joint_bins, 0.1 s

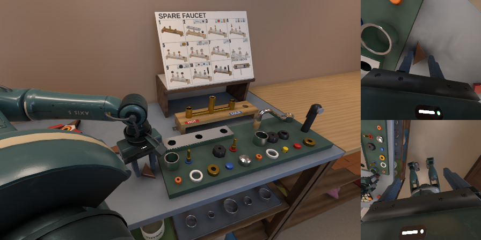R joints 145 20 -104 90 -39 97 -113, 350 -46 352, 0 0 -100, 0 -100 0, 110. L joints 74 103 -83 139 -94 81 115, 253 375 26, 0 -1 -100, -98 19 0, 40. Torso joints 339. Base. Head 45 34. Camera 92 63 435, 58 58 -57, 71 -71 0

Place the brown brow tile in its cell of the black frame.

128 128 128 128 128 128 128 255 128 128 127 128 127 127 128 92 128 128 128 128 128 128
